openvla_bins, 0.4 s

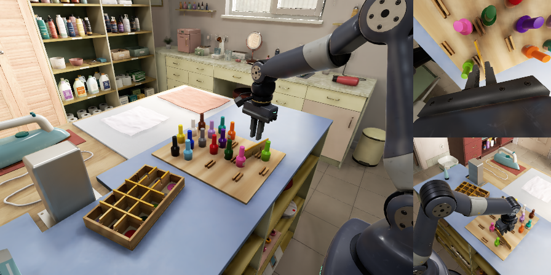R 174 -9 806, -2 87 50, -64 -40 66, 15. Base. Camera 492, 2 -86 -51

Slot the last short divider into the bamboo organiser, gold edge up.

136 136 139 129 128 128 35 128 128 128
